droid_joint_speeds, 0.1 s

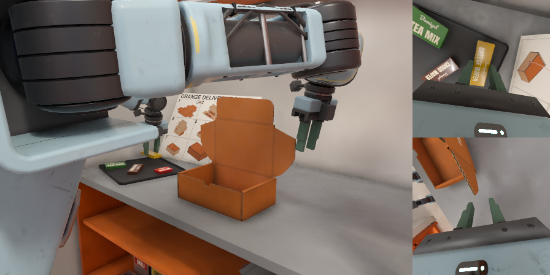R joints 117 17 -101 49 109 -82 -55, 653 -150 179, -2 18 -98, 100 -9 -4, 34. L joints 110 39 -114 46 92 -70 98, 630 502 56, 4 24 -97, 100 -3 4, 35. Torso joints 442. Base. Camera -78 -561 361, 67 71 -20, 73 -69 -1

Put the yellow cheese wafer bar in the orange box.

[-0.01, -0.04, 0.00, -0.06, 0.00, -0.01, -0.03, 0.69, 0.31, 0.27, -0.04, 1.17, -0.27, -0.20, 0.86, 0.73, 0.000, 0.000, 0.000, 0.00]
